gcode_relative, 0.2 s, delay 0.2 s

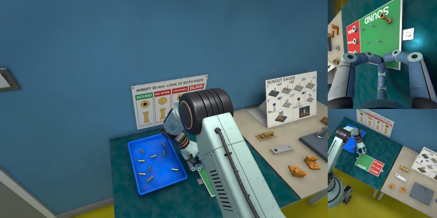R 407 -134 36, -46 -54 -70, 45 54 -71, 6, tips 0 -10 130, 11 5 132, -10 4 132. Base. Camera 54 184 732, 74 -24 -63, -31 -95 0

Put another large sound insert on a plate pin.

G91 G1 X0.0 Y0.0 Z0.0 A0.0 B0.0 C0.0 S17.3
M100 (middle) -1.3 1.2 0.1
